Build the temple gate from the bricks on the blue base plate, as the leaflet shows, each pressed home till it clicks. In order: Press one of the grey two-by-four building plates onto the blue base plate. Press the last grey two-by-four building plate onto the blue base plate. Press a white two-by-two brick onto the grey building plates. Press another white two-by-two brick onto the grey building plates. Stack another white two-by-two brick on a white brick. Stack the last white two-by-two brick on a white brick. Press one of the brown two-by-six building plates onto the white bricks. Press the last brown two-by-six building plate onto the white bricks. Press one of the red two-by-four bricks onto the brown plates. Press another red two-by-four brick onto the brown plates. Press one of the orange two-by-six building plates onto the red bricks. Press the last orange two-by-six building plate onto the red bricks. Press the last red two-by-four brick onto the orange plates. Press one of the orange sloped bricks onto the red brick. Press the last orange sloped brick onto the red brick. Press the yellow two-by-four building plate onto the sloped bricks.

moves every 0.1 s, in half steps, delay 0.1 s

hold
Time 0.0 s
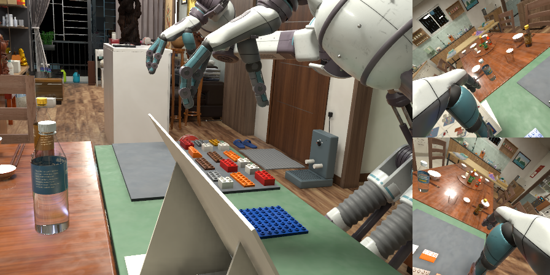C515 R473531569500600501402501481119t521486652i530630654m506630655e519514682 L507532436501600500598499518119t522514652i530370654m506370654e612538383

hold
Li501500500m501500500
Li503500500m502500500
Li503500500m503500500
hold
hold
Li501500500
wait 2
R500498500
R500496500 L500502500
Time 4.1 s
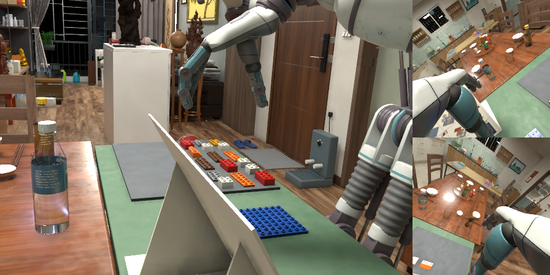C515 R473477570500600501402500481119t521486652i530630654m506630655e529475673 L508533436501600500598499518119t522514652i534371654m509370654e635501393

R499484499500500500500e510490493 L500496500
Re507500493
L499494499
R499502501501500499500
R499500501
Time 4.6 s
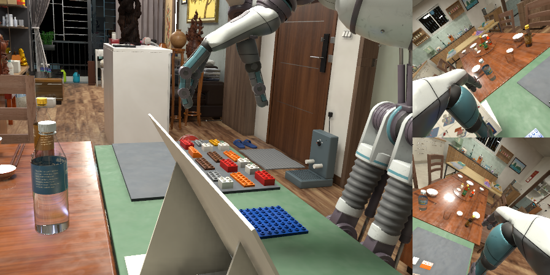C515 R473475569500600501402500481119t521486652i530630654m506630655e531473671 L508532436501600500598499518119t522514652i534371654m509370654e636499394

hold
L500496500
hold
Lt500499500i500504501m500501500
L500502508500502500500t500496501i500508501m500505500
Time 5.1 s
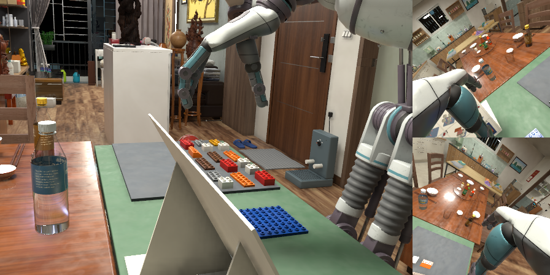C515 R473475570501600501402501481119t521486652i530630654m506630655e531473671 L507532436501600500598499518119t522514652i534371654m509370654e636499394

L498508521500504500500t500493501i500510501m500508500
L500516540500516500500t500490501i500510500m500510500
L500524551500532500500t500489501i500510500m500511500
L500526554500546500500t500489500i500510500m500511500
R501498499 L500526551500552500500t500490500i500510500m500511500
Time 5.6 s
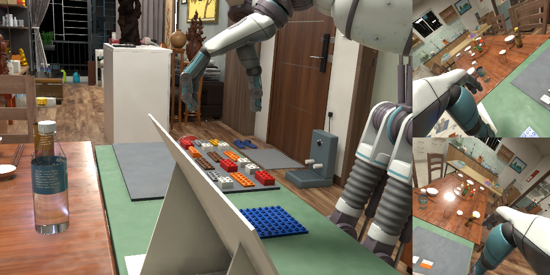C515 R473475570500600501402501481119t521486652i530630654m506630655e531473671 L508535443501600500600499507098t522502653i534386655m509381654e635501395

L500524551501556501500t500489500i500510500m500511500
L500524551501558501500t500489500i500511500m500511500
L500526548501558501500t500490500i500511500m500511500
L498526549501558499500t500491500i500511500m500510500
L498524549501558499500t500491500i500511500m500510500
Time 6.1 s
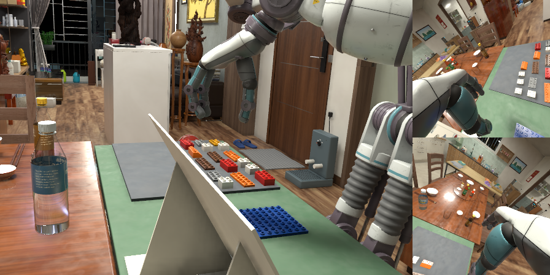C515 R473475569500600501402501481119t521486652i530630654m506630655e531473671 L508542456500600499591499458064t522486653i534403655m509399654e632502396

L500524551501558499500t500491500i500511500m500511500
L501526550501556499500t500490500i500511500m500511500
L500526548500556500500t500490500i500511500m500511500
L500524551500558500500t500489500i500507500m500511500
L500524551501558499500t500489500i500506500m500505500
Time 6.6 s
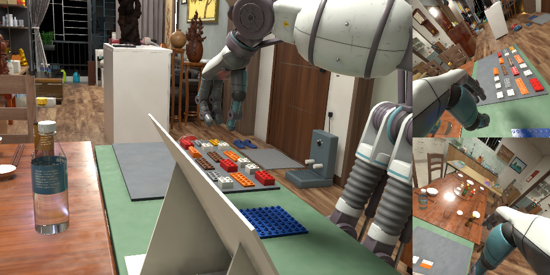C515 R473475569500600501402501481119t521486652i530630654m506630655e531473671 L508549469500600499558499419033t522471654i534420655m509416655e622506401

L498524549501556499500t500490500m500505500
L498526549500556500500t500496500m500504500
L498526549499556499500t500498499i500501499m500501499
L501526550499556499500t499498500m500502500
L500524551499556499500
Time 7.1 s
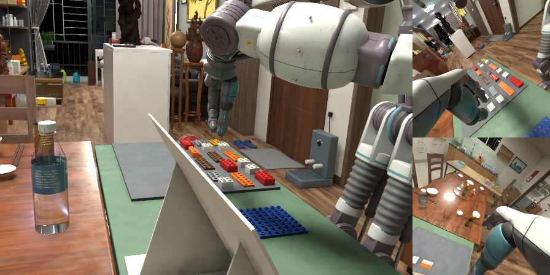C515 R473475569500600501402501481119t521486652i530630654m506630655e531473671 L508556482499600499510499401014t522460653i534426655m509425654e607512410

L500524551499558499500
L500526551499558499500
L501526550499556499500
L501526550499556499500
L498524549499556499500
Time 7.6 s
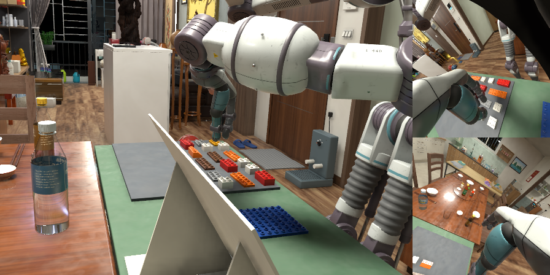C515 R473475570500600501402501481119t521486652i530630654m506630655e531473671 L508563495499600499459499409012t521458654i534426654m509426655e590515421

L498524549500556500500
L500526551499556499500
L502528551497556500500e437478545
Re503508497 L500530551499556501500e430456535
L498534547499552501500e435456536
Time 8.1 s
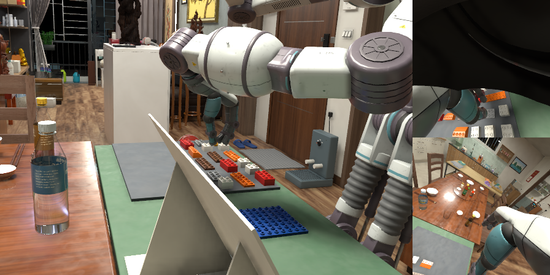C515 R473475569500600501402501481119t521486652i530630654m506630655e531473671 L508570508499600500420499441011t521458654i534426654m509426655e575515435

L501542547499544499500e449482548
L501542535499530499500e470502541
L500536523500514500500
L500526508
L500516503
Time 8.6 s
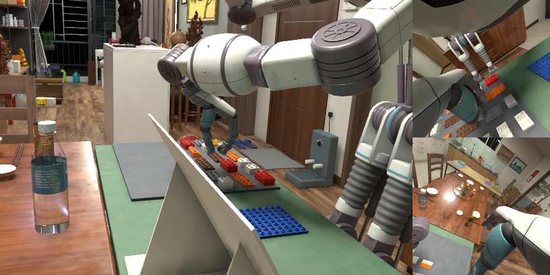C515 R473475570500600501402501481119t521486652i530630654m506630655e531474671 L508580518499600500405499470011t521458654i534426654m509426655e564511444

L500506500
hold
hold
hold
L500508500
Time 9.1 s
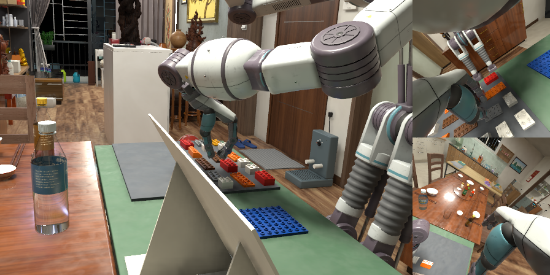C515 R473475570500600501402501481119t521486652i530630654m506630655e531474671 L508582519499600500405499470011t521458654i534426654m509426655e564512445

L501516501500502500500
L501522501
L500524503
L501520501
L501514501
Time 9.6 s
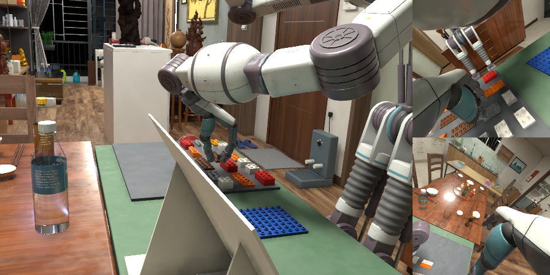C515 R473475570500600501402501481119t521486652i530630654m506630655e531474671 L508586519499600500404499471011t521458654i534426654m509426655e564513446

L500506500
hold
hold
hold
L499506499
L499514499
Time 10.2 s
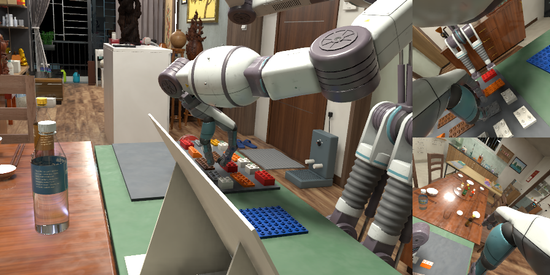C515 R473475569500600501402501481119t521486652i530630654m506630655e531474671 L509588519499600500404499471011t521458654i534426654m509426655e565514447

L500520500
L500522500
L499520501
L499516501
L501510501
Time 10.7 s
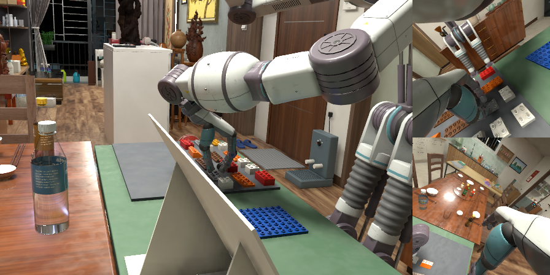C515 R473475569500600501402501481119t521486652i530630654m506630655e531474671 L509593519499600500404499471011t521458654i534426654m509426655e565515448

hold
L500502500
hold
L500502500t501500499
hold
Lt500497500m500502500
Lt500496500i500504500m500505499
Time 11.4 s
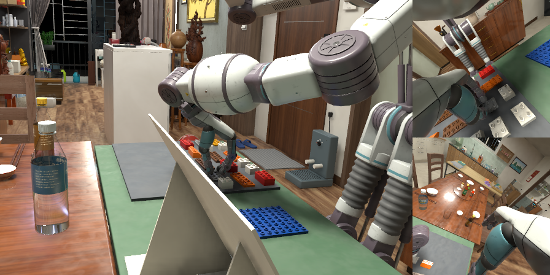C515 R473475570500600501402501481119t521486652i530630654m506630655e531474671 L509594519499600500404499471011t521458653i534426654m509426655e565516449

Lm500501499
Lt500494500
Li500504500m500499500
Lt500495500i500504500
Lt500495499i500505500
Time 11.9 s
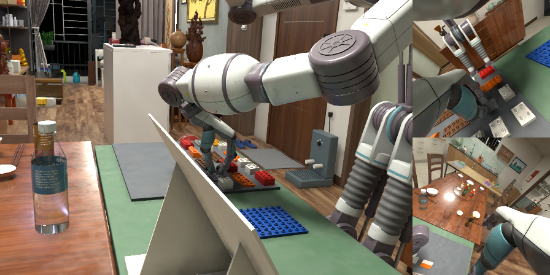C515 R473475570500600501402501481119t521486652i530630654m506630655e531474671 L509594519499600500404499471004t521453654i534430654m509427654e565516449

Lt500496499i499501500m500501500
Lt501491497i499503499m500504499
Lt502486495i498505497m500506497
Lt502484494i499506497
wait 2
L500500500
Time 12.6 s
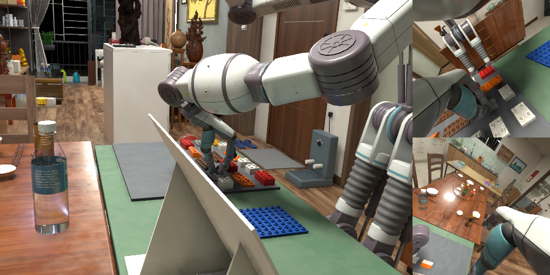C515 R473475570500600501402501481119t521486652i530630654m506630655e531474671 L508594519499600500404499471003t521452653i534431655m509427654e565516449

L500494500
L500484500
L499476499
L500472500
L501472501
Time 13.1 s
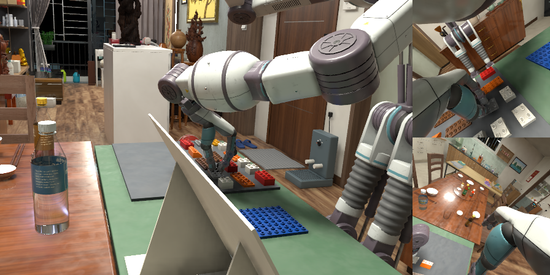C515 R473474569500600501402500481119t521486652i530630654m506630655e531474671 L508591519499600500404499471003t520452653i534431655m510427654e565515448

L500476500
L499484499
hold
L500498500
hold
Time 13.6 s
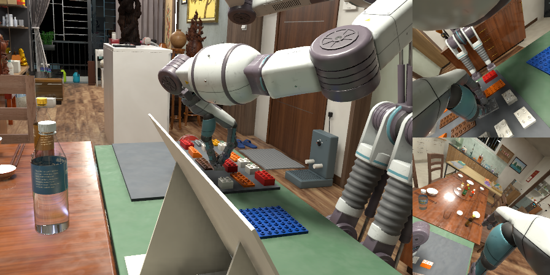C515 R473475570500600501402501481119t521486652i530630654m506630655e531474671 L508586519499600500404499471003t520452653i534431655m510427654e565513447

hold
L506500489500498500500
L513498476500494500500
L524498456500480500500e536496448
L531496444500466500500
L537496430501454499500
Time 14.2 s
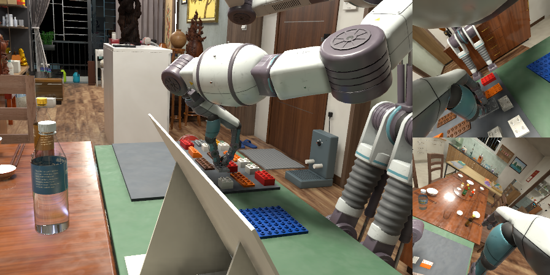C515 R473475570500600501402501481119t521486652i530630654m506630655e531474671 L512585513499600499408498462003t520452653i534431655m510427654e568513441

L541498428501446499500
L540498427503442500500
L539496428503442500500
L540496427501442499500
L539498428501440499500
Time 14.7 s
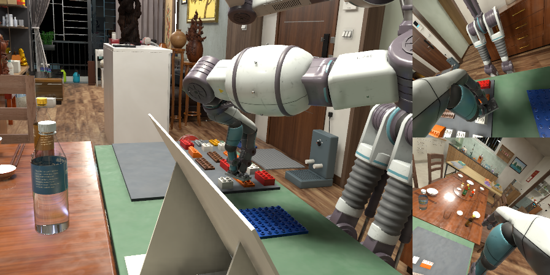C515 R473475569500600501402500481119t521486652i530630654m506630655e531474671 L522584495499600499436499423003t520452653i534431655m510427654e590513420

L540498427503440500500e604472426
L540498427503442500500
L540496427503442500500
L540496430503442500500
L540498427501442501500
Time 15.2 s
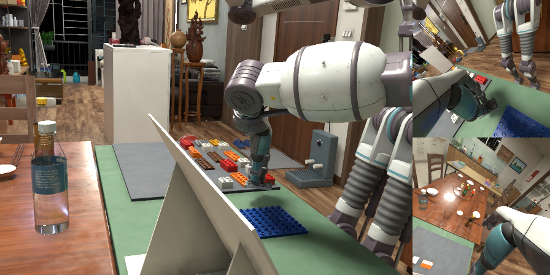C515 R473475569500600501402501481119t521486652i530630654m506630655e531474671 L532583476501600499485500401003t520452653i534431655m510427654e617506402

L540500427501444501500
L539506431501448501500
L536514437501454501500
L526526452501470501500
L516532470501486501500
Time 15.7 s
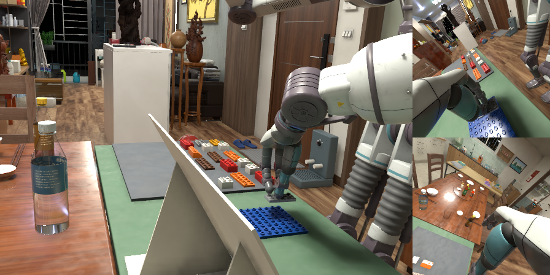C515 R473474569500600501402500481119t521486652i530630654m506630655e531474671 L542585458500600500531500405003t520452653i534431655m510427654e641493391

L506528489
L501518496
L500508500
L500504500
hold
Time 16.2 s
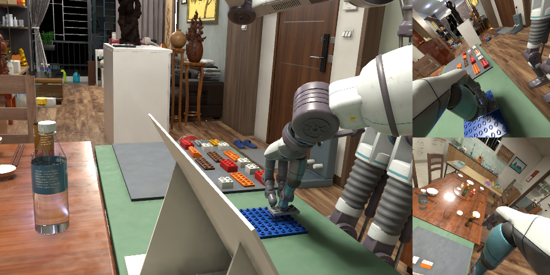C515 R473475570500600501402501481119t521486652i530630654m506630655e531474671 L543590456500600501533501406003t520452653i534431655m510427654e644492391

R500500500 L500500500
hold
L496500499500498500500
L490502499
L492506497
L496508499
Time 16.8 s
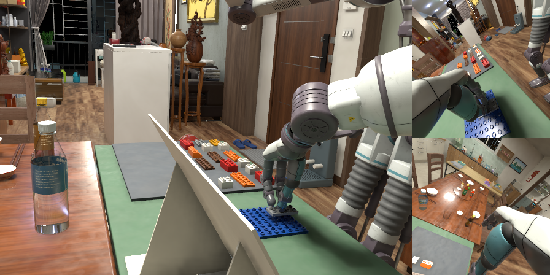C515 R473475570500600501402501481119t521486652i530630654m506630655e531474671 L542590456500600501534501406003t520452653i534431655m510427654e643493391

L500510500
L501508501
L501508501
hold
hold
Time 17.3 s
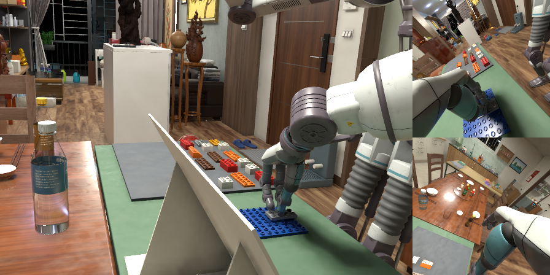C515 R473475570500600501402501481119t521486652i530630654m506630655e531474671 L542592456500600501534501406003t520452653i534431655m510427654e643494392

hold
L499502499
L500504500499500499500
L500504500
L500504500
L500510500
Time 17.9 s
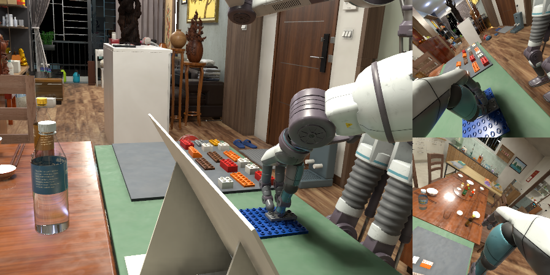C515 R473475570500600501402501481119t521486652i530630654m506630655e531474671 L542593456500600500534500406003t520452653i534431655m510427654e643495392

L500516500
L501522499e494506503
L501530499e494508503
L501536499
L501536499
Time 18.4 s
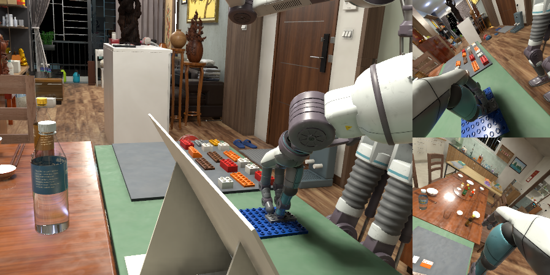C515 R473475570500600501402501481119t521486652i530630654m506630655e531474671 L542594456500600500535500406003t520453653i534432654m510427654e642495392

hold
hold
L500520497
L500506497
L501504499
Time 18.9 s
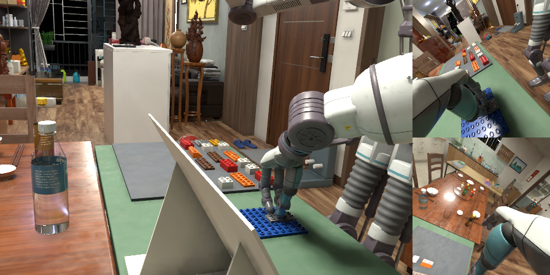C515 R473475570501600501402501481119t521486652i530630654m506630655e531474671 L542594456501600500535500406003t520453653i534432654m510427654e642495392

L501504499
hold
hold
L501502499t503485495
Lt502490497i499504499m499505498
